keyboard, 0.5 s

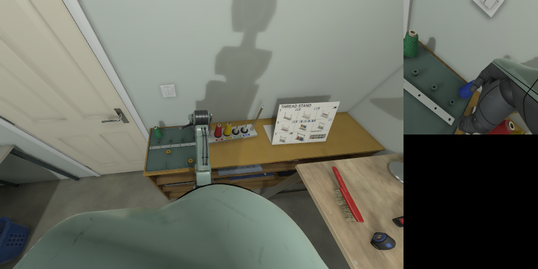R -50 672 531, 0 100 0, -22 0 98, 39, tips 19 16 149, 20 96 150, 8 52 89, -13 48 79. Base. Head 24 54. Camera 865, 0 81 59, 100 0 0

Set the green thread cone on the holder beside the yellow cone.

> a117 f3 w35 x1
